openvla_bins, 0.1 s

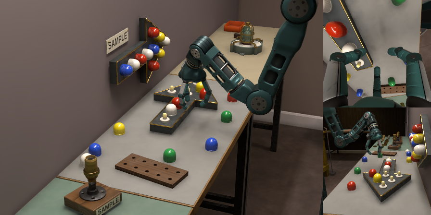R 109 -19 1966, -1 91 41, 34 39 -86, 60, tips 0 -38 152, 33 19 152, -34 19 153. Base. Camera 887, 0 -91 -41

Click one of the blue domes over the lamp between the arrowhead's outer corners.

136 138 113 128 122 125 103 128 128 128 128 128 128 128 128 128 128 128 128
